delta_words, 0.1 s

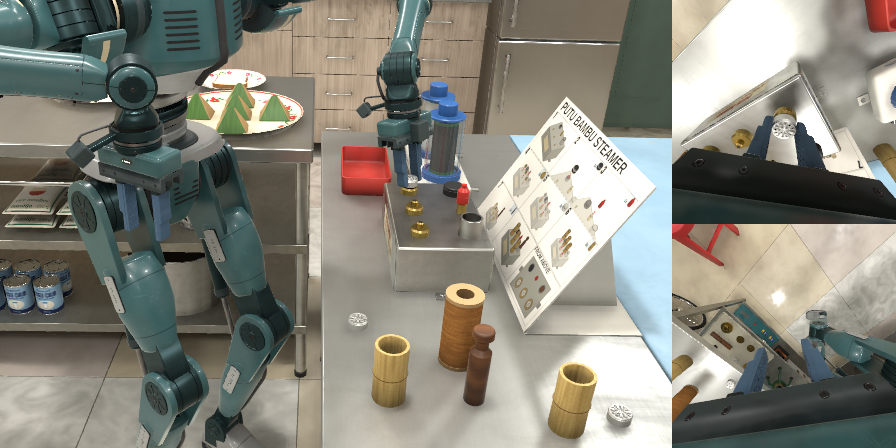R -254 476 879, 0 100 0, -87 0 49, 47. L 159 554 1249, 14 98 -14, 69 0 72, 31. Base. Camera 676, 1 47 88, 100 -3 0

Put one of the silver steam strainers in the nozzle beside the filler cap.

L down 7 close 13
